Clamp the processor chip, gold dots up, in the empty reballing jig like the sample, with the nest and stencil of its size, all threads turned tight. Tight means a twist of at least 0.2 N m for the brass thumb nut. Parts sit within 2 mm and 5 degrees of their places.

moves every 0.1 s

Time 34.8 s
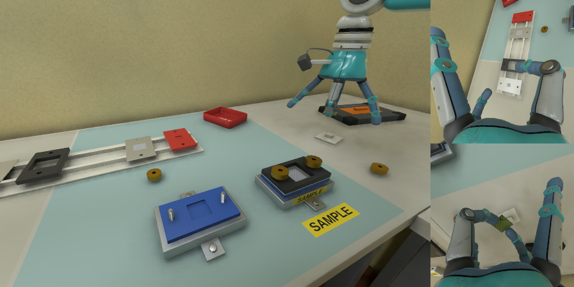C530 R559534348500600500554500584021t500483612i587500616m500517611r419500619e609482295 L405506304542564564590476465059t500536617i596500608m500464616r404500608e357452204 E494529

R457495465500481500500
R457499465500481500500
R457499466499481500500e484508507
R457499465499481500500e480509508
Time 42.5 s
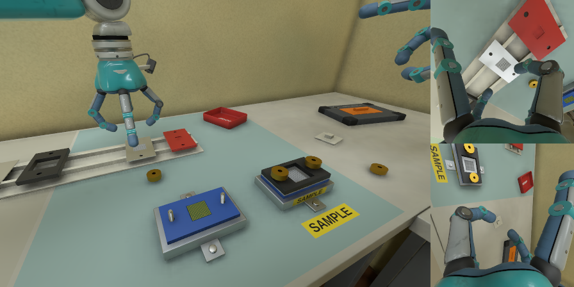C530 R564509321448573545538473588031t500477612i596500608m500522611r405500610e645462249 L456538337501600501591499542054t500534614i595500610m500466615r406500610e408487283 E494529

R528490510503506512500 L503520502
R521492508502504509500 L501515500
R511495505501503505500 L500508500500500499500
R503498501
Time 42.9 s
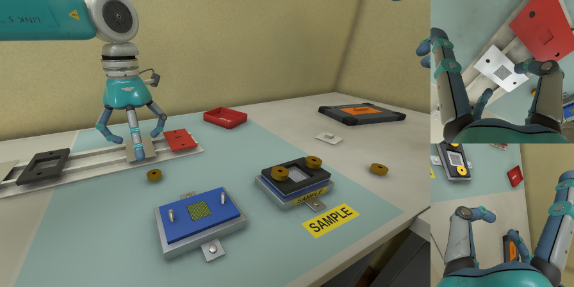C530 R573505326443564551548477584031t500477612i596500608m500522611r405500610e645451242 L457545338500600500590500543054t500534614i595500610m500466615r406500610e410490283 E494529

R500499499
L501499499
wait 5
L500503499500499500500
L500508499
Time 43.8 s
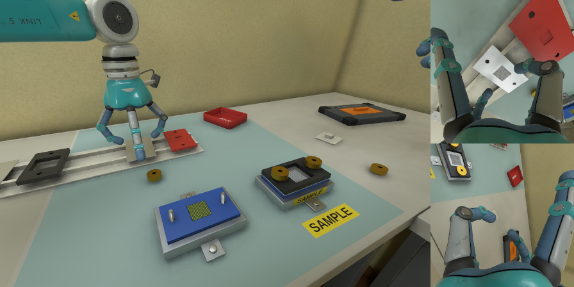C530 R573506326443564551548477584031t500477612i596500608m500522611r405500610e645451242 L457546338500600500590500543054t500534614i595500610m500466615r406500610e410491282 E494529

L501509499
L501508499
L500506499
L499505500
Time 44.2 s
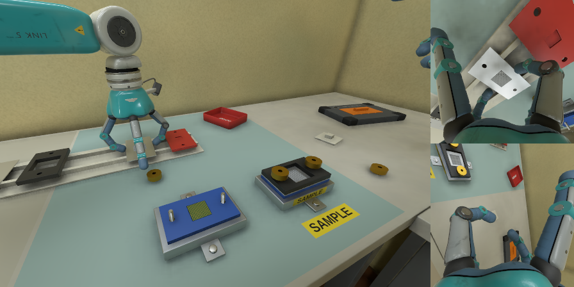C530 R573506326443564551548477584031t500477612i596500608m500522611r405500610e645451242 L457550338500600500590500544054t500534614i595500610m500466615r406500610e411493282 E494529

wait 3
Lt500496497m500502498r498500498
L500499499t500497499i501500499m500504499r499500499
Lt500495499i498500502m500507498r501500501
Lt500497500i496500503r503500502
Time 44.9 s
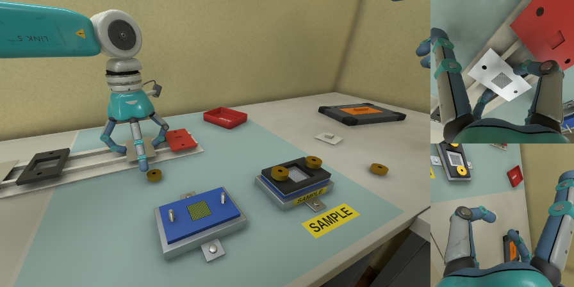C530 R573506326443564551548477584031t500477612i596500608m500522611r405500610e645451242 L457551338500600500590500544050t500531613i594500610m500468614r407500611e411493282 E494529

Lt500497499i495500504r503500503
L500498499r503500502
L500497499i495500503m500505498r505500503
L500496500t500497498i496500503m500505498r505500503
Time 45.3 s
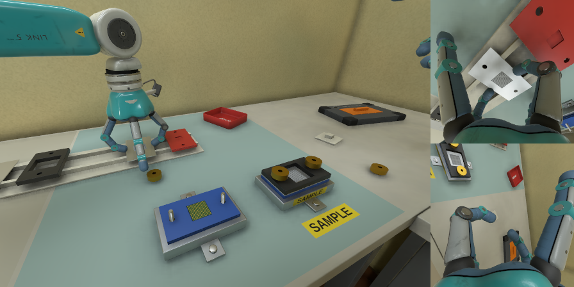C530 R573506326443564551548477584031t500477612i596500608m500522611r405500610e645451242 L457551338500600500590500544048t500531613i590500614m500470613r410500614e411493282 E494529

L500492499t500496498i495500503r506500504
L501486498i494500504m500505498r506500503
L502481496500503500500t500496498r506500503
L504476494500511500500i495500503r506500503
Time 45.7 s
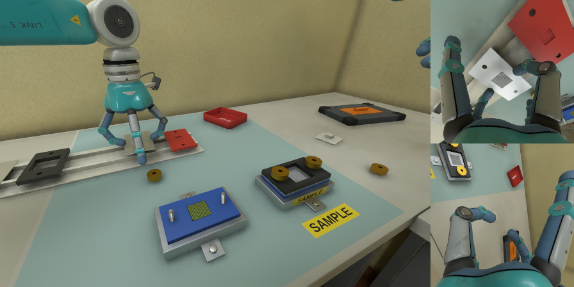C530 R573506326443564551548477584031t500477612i596500608m500522611r405500610e645451242 L457546337500600500591500542048t500531612i583500619m500470613r419500619e410490282 E494529

L506476491500516500500
L508478487500518500500m500506497r504500502
L511482483500519500500
L512486481500519500500
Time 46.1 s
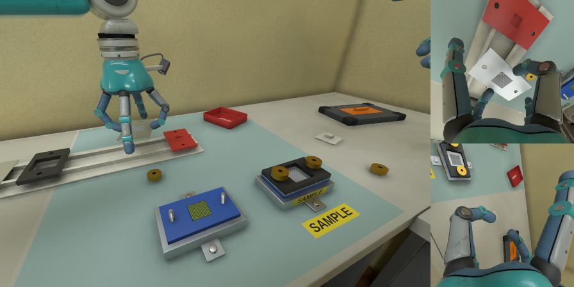C530 R573506326443564551548477584031t500477612i596500608m500522611r405500610e645451242 L460537333500600500598500520048t500531612i580500620m500470613r423500621e408486283 E494529

L513490479500519500500
L514493479500519500500
L514496478500519500500
L515498478500519500500
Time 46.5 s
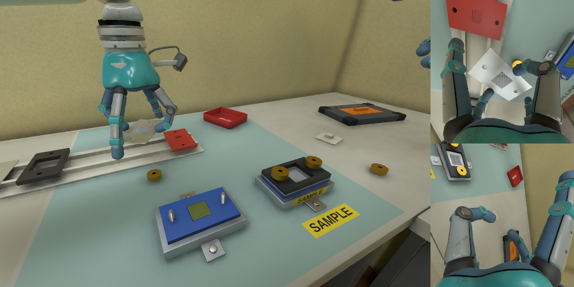C530 R573506326443564551548477584031t500477612i596500608m500522611r405500610e645451242 L467534324500600500599500488048t500531612i580500620m500469613r424500621e408485283 E494529

L515499478500519500500
L515499478500519500500
L514499477500519500500e503505500
L514499477499519500500
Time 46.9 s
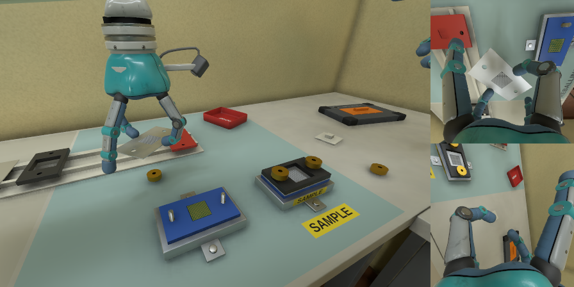C530 R573506326443564551548477584031t500477612i596500608m500522611r405500610e645451242 L474534314500600501591500460048t500531612i580500620m500469613r424500621e409486283 E494529

L514499478499519500500
L515498479500519500500
L515499478500519500500
L514500478500519500500
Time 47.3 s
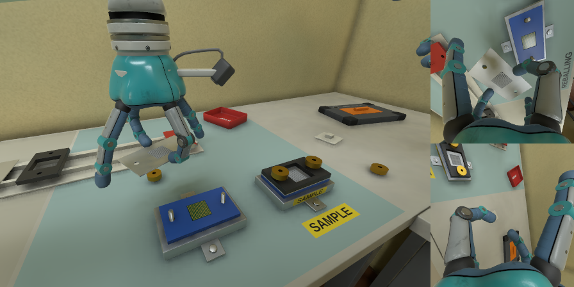C530 R573505326443564551548477584031t500477612i596500608m500522611r405500610e645451242 L480534305500600500576500435048t500531612i580500620m500469613r424500621e412486284 E494529

L514502478500519499500i499500500m500505498
L514504479500519499500i500500499r498500499
L513508480500519500500r497500499
L512511482500517500500i502500499r496500498
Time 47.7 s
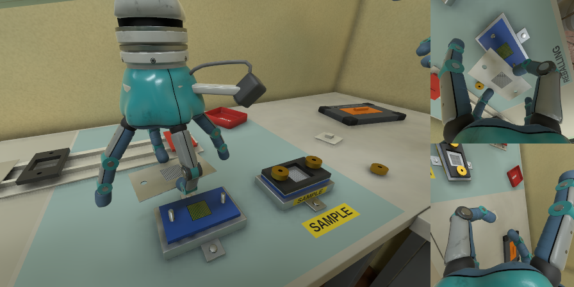C530 R573505326443564551548477584031t500477612i596500608m500522611r405500610e645451242 L486536297501600500557500418048t500531612i579500620m500469613r423500621e415488285 E494529

L509514486500512500500
L505514491500506500500
L502511496
L501506499
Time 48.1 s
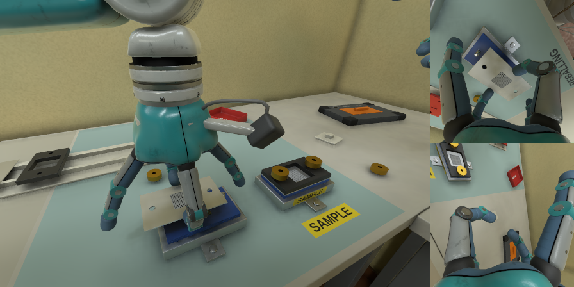C530 R573505326443564551548477584031t500477612i596500608m500522611r405500610e645451242 L489542292500600500544500410048t500531612i581500619m500469613r420500619e418491284 E494529

hold
hold
hold
Li498500501m500507497r502500501
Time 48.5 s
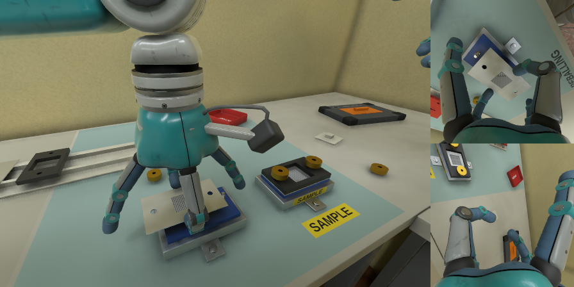C530 R573505326443564551548477584031t500477612i596500608m500522611r405500610e645451242 L490543292500600500544500410049t500531612i581500619m500468613r420500619e418491284 E494529

Li496500502r503500502
hold
Li497500502r503500502
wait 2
L501499500
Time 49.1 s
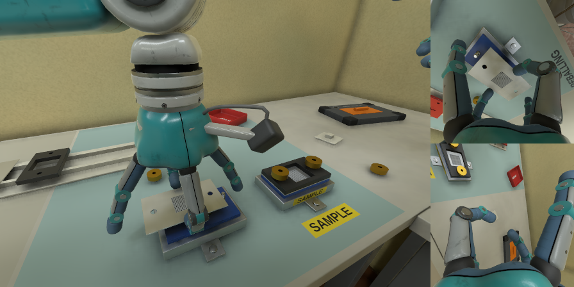C530 R573505326443564551548477584031t500477612i596500608m500522611r405500610e645451242 L490543292500600500544500410049t500531613i577500622m500469613r424500622e418491284 E494529

L503499501
L505499501i501500499m500507498r501500500
L505499501
L505499502
